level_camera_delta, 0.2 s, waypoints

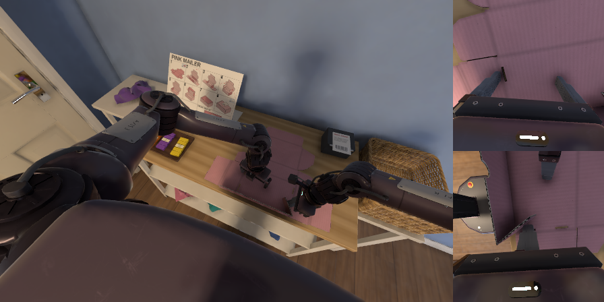R 246 652 207, -24 97 11, 42 0 91, 0. L 122 685 331, 9 99 11, 78 0 -62, 109. Base. Camera 701, 0 82 57, 100 0 0

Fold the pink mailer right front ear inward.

R477510502500500500501 L499516499500501500501 B500500500
